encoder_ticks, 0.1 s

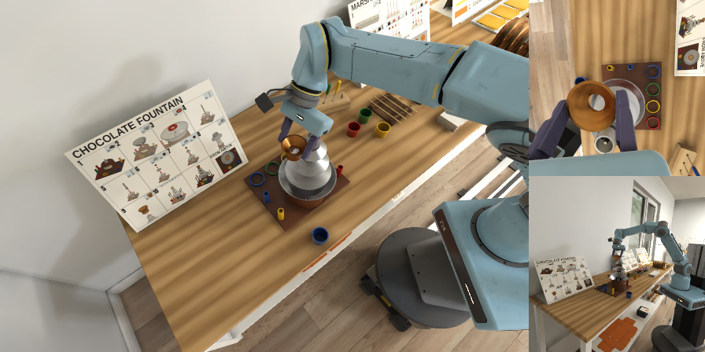R joints -5 39 -54 81 34 94 52, 630 -173 1089, 38 34 -86, 68 -74 1, 57. Torso joints 489. Camera 659 190 1555, 4 -50 -87, -100 4 -7
1986,2493,1436,2968,2439,3120,2644,57,489

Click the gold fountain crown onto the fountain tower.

2019,2455,1438,2978,2388,3154,2612,47,489
